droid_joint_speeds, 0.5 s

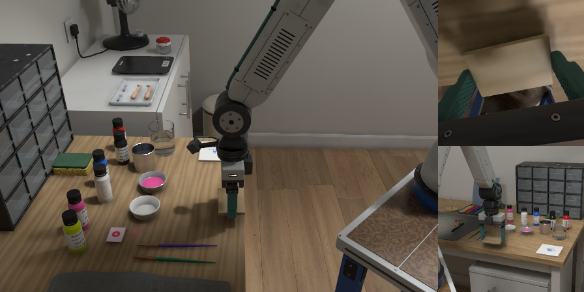R joints -42 29 122 0 28 -7, 596 299 794, 0 0 -100, 75 -66 0, 89. Camera 66 821 1407, 62 -57 -53, -68 -74 0

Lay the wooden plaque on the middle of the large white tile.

[0.07, 0.00, -0.02, 0.00, 0.02, -0.06, 0.27]
